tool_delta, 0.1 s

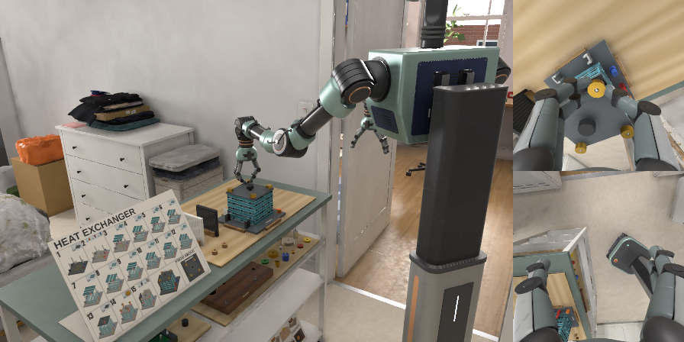R 492 532 1763, 1 100 -1, 79 -1 -61, 126, tips 0 -80 143, 12 78 144, -12 79 144. L -55 606 1597, 0 100 0, 94 0 34, 14, tips 0 15 144, 12 -18 145, -12 -14 145. Base. Camera 759, -1 33 94, 100 3 0

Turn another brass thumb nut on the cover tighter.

R500500500t500501500i500500500m500500500 L501500502500500502486t500481491i500517495m500511496 B500500500
